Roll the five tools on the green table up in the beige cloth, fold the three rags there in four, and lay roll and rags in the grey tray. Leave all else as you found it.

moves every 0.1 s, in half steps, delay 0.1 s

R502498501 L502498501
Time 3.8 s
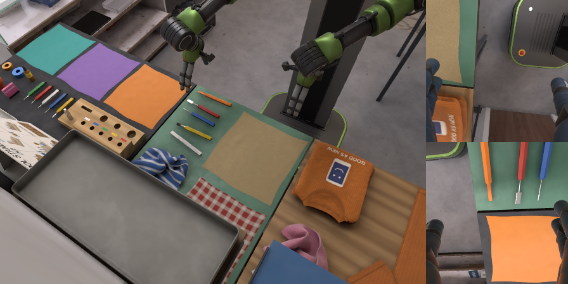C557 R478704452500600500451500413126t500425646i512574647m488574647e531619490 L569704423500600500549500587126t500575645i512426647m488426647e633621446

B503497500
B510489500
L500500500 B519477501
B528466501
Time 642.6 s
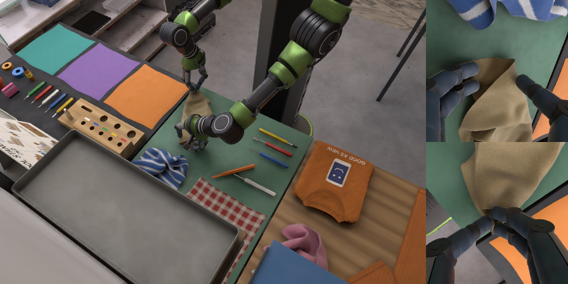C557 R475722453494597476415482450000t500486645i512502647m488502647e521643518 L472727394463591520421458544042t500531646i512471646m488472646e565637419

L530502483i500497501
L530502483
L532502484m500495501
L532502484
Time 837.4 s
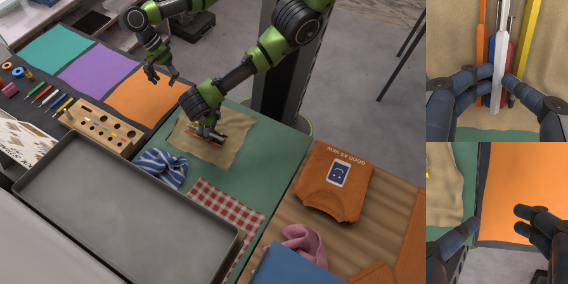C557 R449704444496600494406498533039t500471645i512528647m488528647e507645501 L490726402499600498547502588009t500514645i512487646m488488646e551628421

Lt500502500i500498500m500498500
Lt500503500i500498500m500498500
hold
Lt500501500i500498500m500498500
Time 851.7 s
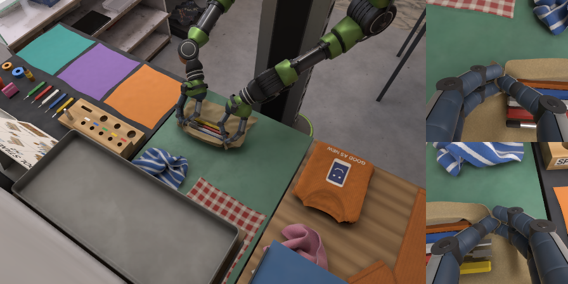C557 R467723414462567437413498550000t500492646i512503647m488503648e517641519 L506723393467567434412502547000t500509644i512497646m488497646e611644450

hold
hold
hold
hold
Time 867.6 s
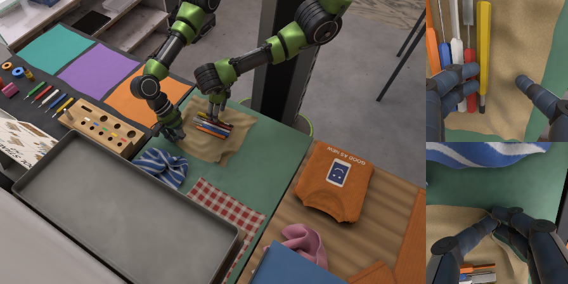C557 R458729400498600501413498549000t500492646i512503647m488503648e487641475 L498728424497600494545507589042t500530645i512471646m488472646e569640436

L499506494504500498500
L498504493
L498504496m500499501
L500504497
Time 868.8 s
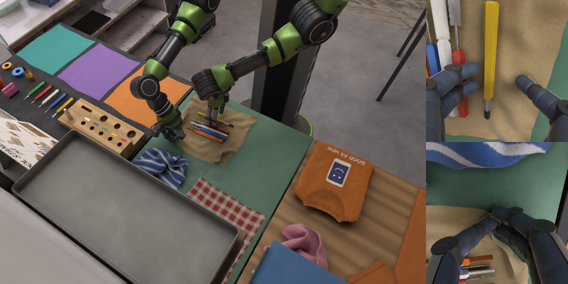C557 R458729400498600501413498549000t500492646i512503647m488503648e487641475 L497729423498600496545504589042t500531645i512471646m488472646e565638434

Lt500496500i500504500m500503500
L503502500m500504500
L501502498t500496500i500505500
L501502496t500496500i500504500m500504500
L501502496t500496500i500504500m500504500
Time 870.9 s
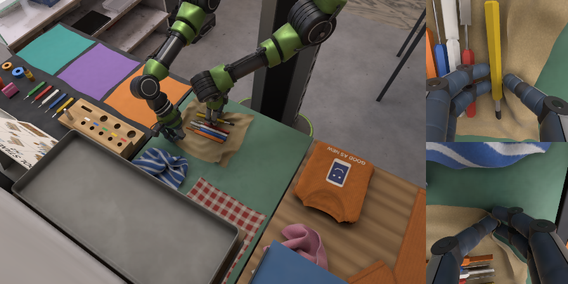C557 R458729400498600501413498549000t500492646i512503647m488503648e487641475 L496729420498600496545504589013t500515645i512484647m488487647e564638433

L503476502494500505500
L504474501492500504500t500491496
L504478501492500504500t500501501i500501500m500501500
L503480500492500504500t500502502m500499501
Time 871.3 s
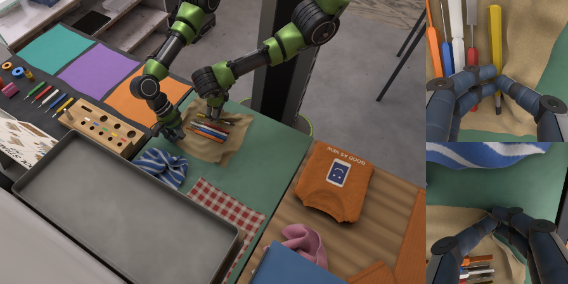C557 R458729400498600501413498549000t500492646i512503647m488503648e487641475 L496726420496600493545508589000t500505641i512492644m488495644e568639434

L501486496t500505504i500498503m500498503
L496486489496500502500t500501503i500501502m500501502
L491490478t500499502m500502501
L487490470t500496501i500505500
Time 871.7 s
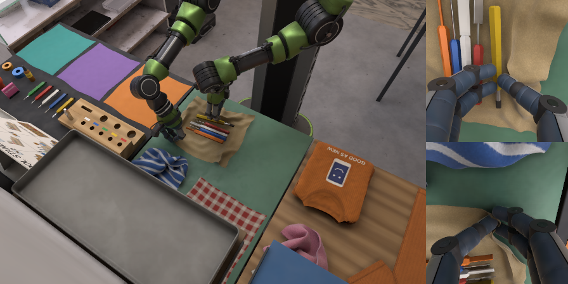C557 R458729400498600501413498549000t500492646i512503647m488503648e487641475 L496723419494599489545512588000t500509645i512491647m488494647e569640435

L489494474499500502500t500498499i500502499m500502499
L494494485t500494497i500505498m500505498
L501498496t500491495i500507497m500508497
Lt500490495i500507497m500508496
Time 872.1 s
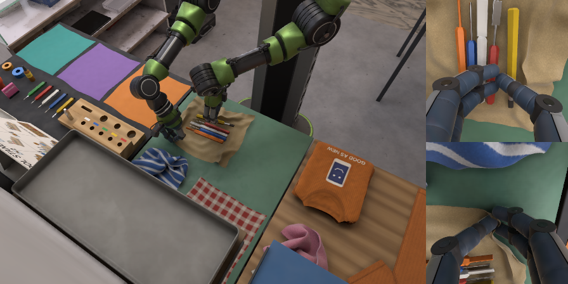C557 R458729400498600501413498549000t500492646i512503647m488503648e487641475 L494722415494599488545513588000t500506644i512495646m488497646e567639434

Lt500496499i500502500m500503499
L506498515498498503500t500499500i500500501m500501499
L515498539494496505500t500505501i500495501m500495501
L522498560488494509500t500511501i500489501m500488501
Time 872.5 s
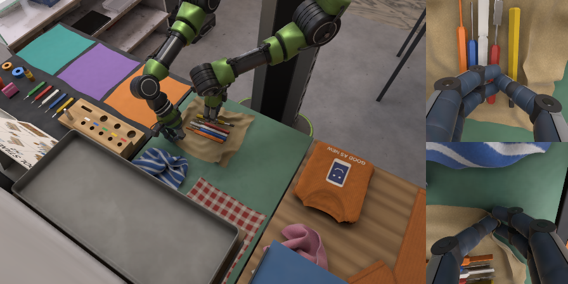C557 R458729400498600501413498549000t500492646i512503647m488503648e487641475 L494722415494599488545514588000t500505644i512496646m488497646e568639434

L524498564484494511500t500514501i500487501m500486501
L521500549486494509500i500490500
L512506527
L504512511t500502500
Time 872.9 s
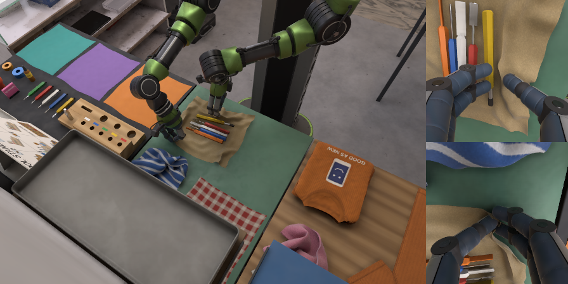C557 R458729400498600501413498549000t500492646i512503647m488503648e487641475 L498722425489597479540524588017t500518646i512484647m488484647e579643440

L500520503
L500524503
L503526502
L505524504
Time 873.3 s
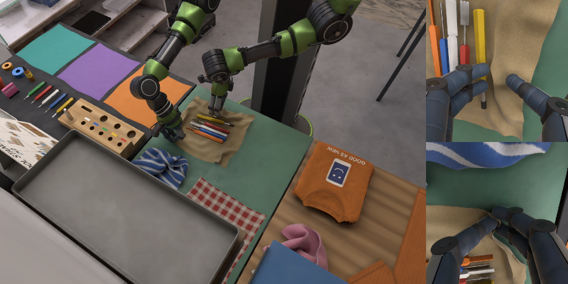C557 R458729400498600501413498549000t500492646i512503647m488503648e487641475 L498725426489597479540524589020t500519646i512482646m488482647e578643440

L505518504
L505512504
L504506505
L507504510
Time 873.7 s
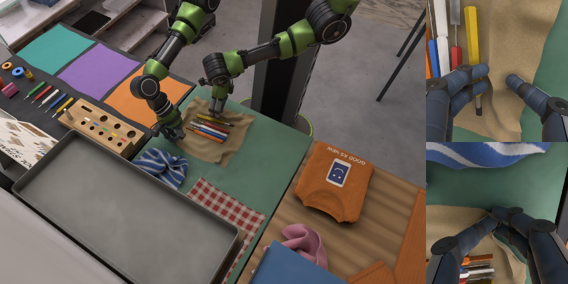C557 R458729400498600501413498549000t500492646i512503647m488503648e487641475 L498728427489597479540524589019t500518645i512482646m488482647e578642440

L511502516
L513502520
L516502522t500503501
L514502521t500504501
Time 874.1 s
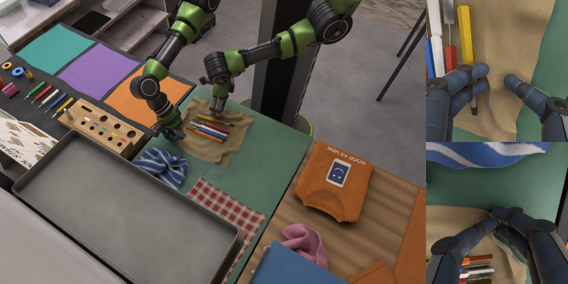C557 R458729400498600501413498549000t500492646i512503647m488503648e487641475 L499729428488597479540524589017t500517645i512482646m488482647e579643441

hold
Lt500505501
Lt500505502
Lt500505502
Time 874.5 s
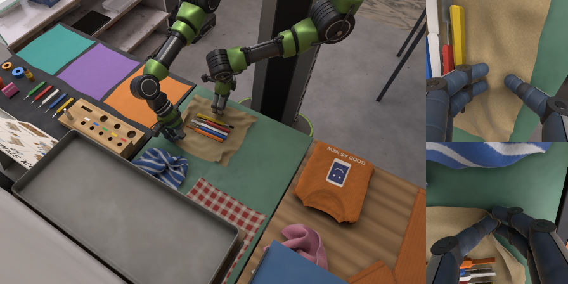C557 R458729400498600501413498549000t500492646i512503647m488503648e487641475 L501729431488597479540524589018t500517645i512482646m488482647e581643442

Lt500505502
Lt500506502
hold
L503496502t500506502
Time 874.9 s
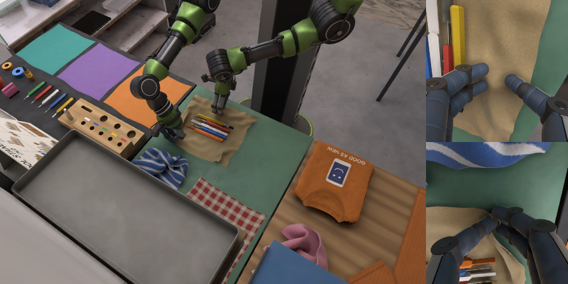C557 R458729400498600501413498549000t500492646i512503647m488503648e487641475 L501728431488597479540524589018t500518645i512482646m488482647e581643442

L504484501
L504476501
L501472498t500499500
L499474492503498500500t500497499
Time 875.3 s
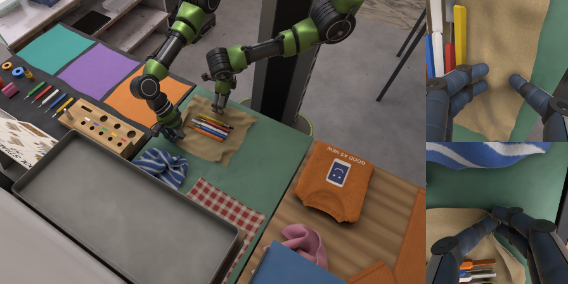C557 R458729400498600501413498549000t500492646i512503647m488503648e487641475 L501726431488597479540524589024t500523647i512482646m488482647e582643442

L494480478507494498500t500496499
L486484459512492497500
L476490439515490494500
L476494436514490495500
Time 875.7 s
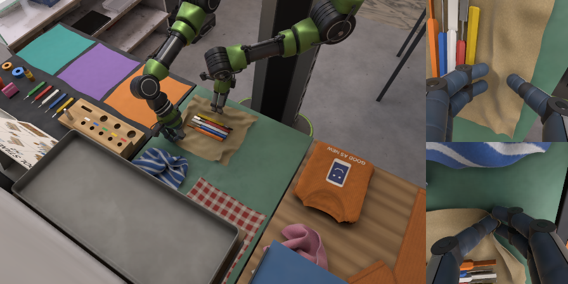C557 R458729400498600501413498549000t500492646i512503647m488503648e487641475 L499723426490598483537519591020t500520646i512482646m488482647e578642439

L483496457
hold
hold
L503498502500500500500
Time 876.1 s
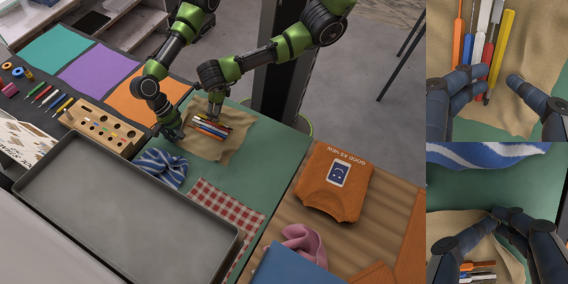C557 R458729400498600501413498549000t500492646i512503647m488503648e487641475 L496722419493599488534514593020t500519646i512482646m488482647e573641436

hold
L500502503501504498500
L499506504502512497500
L497510508504520495500
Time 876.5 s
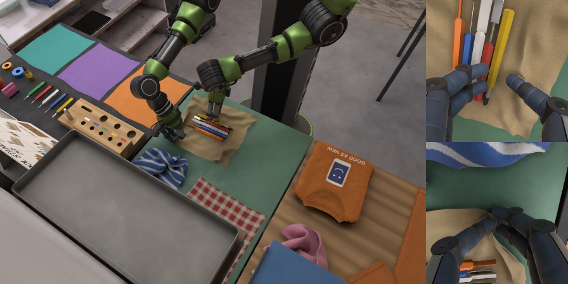C557 R458729400498600501413498549000t500492646i512503647m488503648e487641475 L496722420493599488535513593020t500519646i512482646m488482647e572641436

L497512508502524494500
R502498501 L498512506504520495500
L500512503504512495500
L502512501505506496500
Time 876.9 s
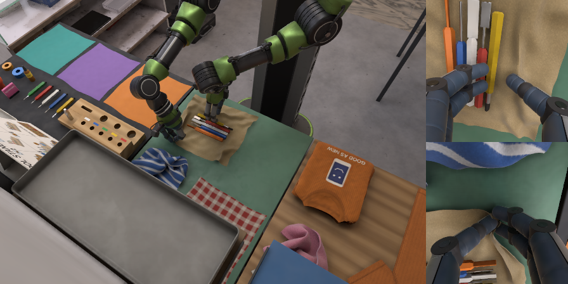C557 R458729400498600501413498549000t500492646i512503647m488503648e487641475 L496725421495599491547510588020t500519646i512482646m488482647e568639435

L503512500504502498500
L504510501504500498500
L503506502
L502504504503500500500
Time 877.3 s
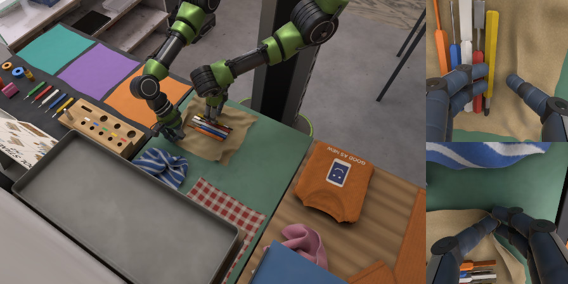C557 R458729400498600501413498549000t500492646i512503647m488503648e487641475 L496727421497600494548507587020t500519646i512482646m488482647e566638434

L504504505
L505504506m500500499
L505504506501500498500
L505504506
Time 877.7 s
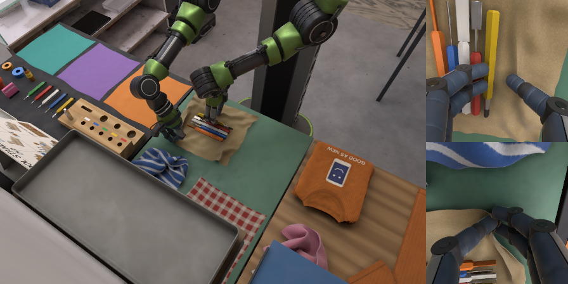C557 R458729400498600501413498549000t500492646i512503647m488503648e487641475 L496727421497600494548506587020t500519646i512482646m488482646e566638434

L505506506
L506506505503500500500i500499501
L505506506
L505504504
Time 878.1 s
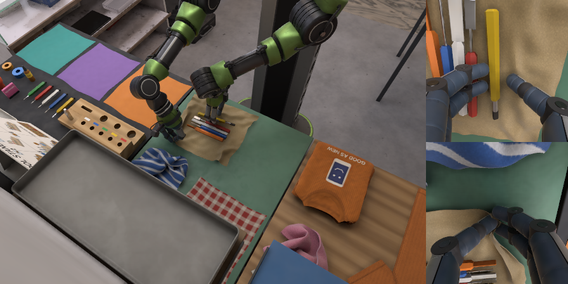C557 R458729400498600501413498549000t500492646i512503647m488503648e487641475 L497728422498600496548505587020t500519646i512482647m488482646e565638434

L504504505m500500501
L504504505i500501500
hold
hold
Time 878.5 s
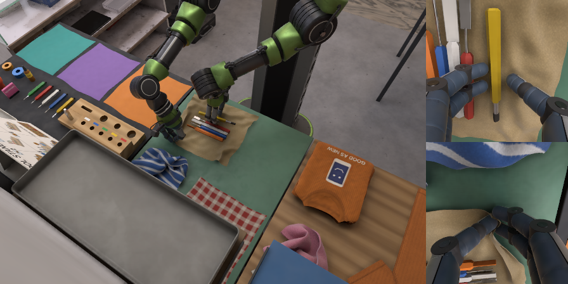C557 R458729400498600501413498549000t500492646i512503647m488503648e487641475 L497729423498600496548505587020t500519646i512481647m488482647e565638434

Lt500501500
hold
hold
hold
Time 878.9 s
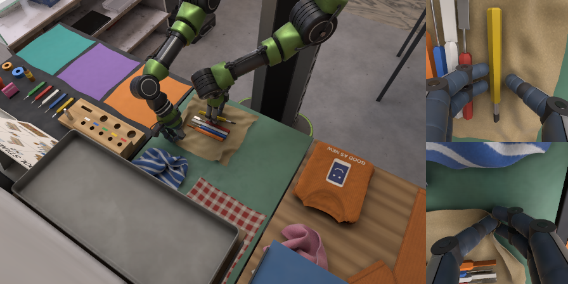C557 R458729400498600501413498549000t500492646i512503647m488503648e487641475 L497729423498600496548505587019t500518645i512482647m488482647e565638434

Lt500502501
Lt500496501i500506500m500506500
L503500500
L501500498t500495500i500506500m500506500
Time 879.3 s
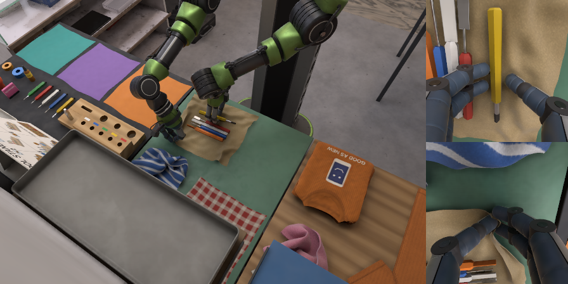C557 R458729400498600501413498549000t500492646i512503647m488503648e487641475 L497729423498600496548504587013t500516646i512485647m488486647e565638434

Lt500494500i500506500m500506500
Lt500499499i500501499m500506499
Lt500494498i500506498m500505498
Lt500488495i500510496m500509496
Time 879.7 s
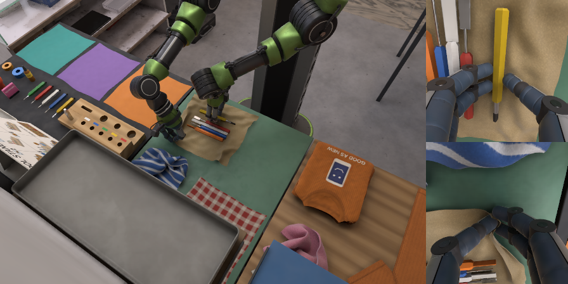C557 R458729400498600501413498549000t500492646i512503647m488503648e487641475 L497729423498600496548504587010t500516646i512487647m488489647e565638434

Lt500483493i500513495m500512495
hold
hold
Lt500485494
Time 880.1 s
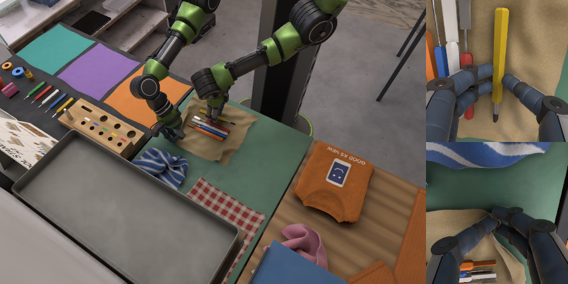C557 R458729400498600501413498549000t500492646i512503647m488503648e487641475 L497729423498600496548505587008t500514646i512488647m488489647e565638434

L501500498
hold
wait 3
L502492501
L503484502497500500500
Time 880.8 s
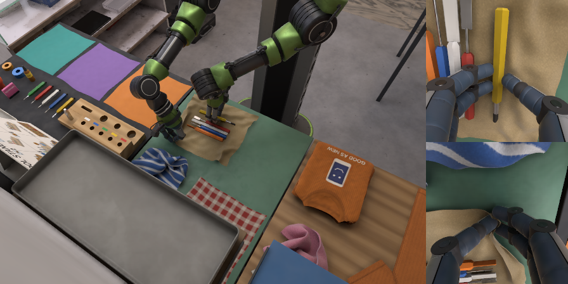C557 R458729400498600501413498549000t500492646i512503647m488503648e487641475 L497729423498600496548505587008t500514646i512488647m488489647e565638434

L503480502496500502500
L503480502495500504500
L502480501495500504500
L502482501
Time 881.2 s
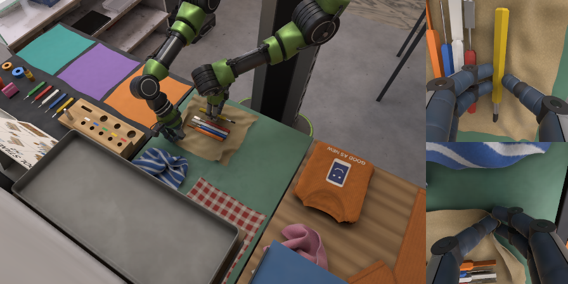C557 R458729400498600501413498549000t500492646i512503647m488503648e487641475 L497726423496600494548508587008t500514646i512488647m488489647e568639435

L502482501496500502500
L500484500496500502500
L499486494496500502500
L497488488496500502500
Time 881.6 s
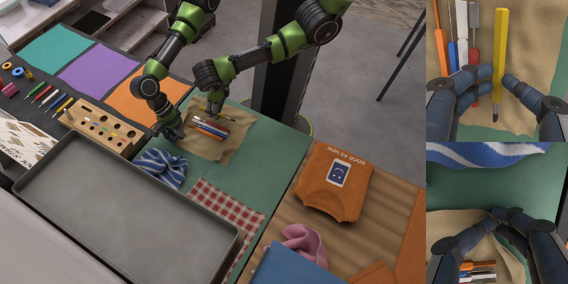C557 R458729400498600501413498549000t500492646i512503647m488503648e487641475 L497723422495599491548510587008t500514646i512488647m488489647e570640436

L493490480496500502500
L489490472496500502500
L487492468496500502500
L487494468496502502500
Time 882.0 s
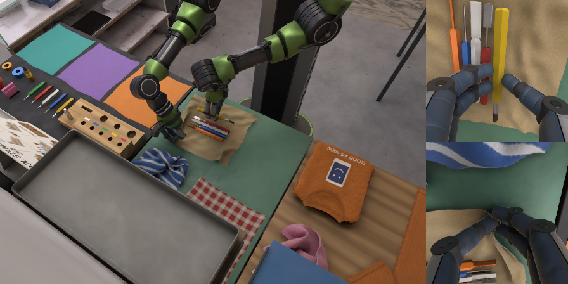C557 R458729400498600501413498549000t500492646i512503647m488503648e487641475 L495722419494599489548512587008t500514646i512488647m488489647e569640435

L487496470499502502500
L487498470501500498500
L489502472504500498500
L489502472504500498500
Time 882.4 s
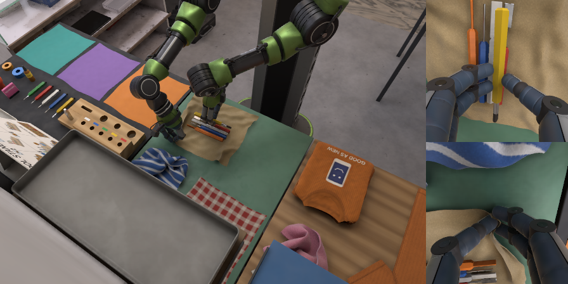C557 R458729400498600501413498549000t500492646i512503647m488503648e487641475 L492722413494599489549512587008t500514646i512488647m488489647e564637432

L491504478504500498500
L495504484504500498500
L497506490505500496500
L500506497
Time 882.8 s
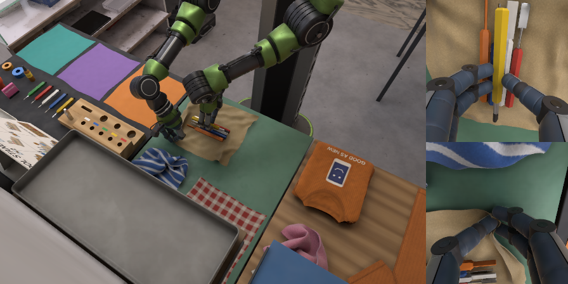C557 R458729400498600501413498549000t500492646i512503647m488503648e487641475 L491723409496600492549509587008t500514646i512488647m488489647e560635429

L500506500504500498500
L502508501504500498500
L504510501504500498500
L503510500504500498500
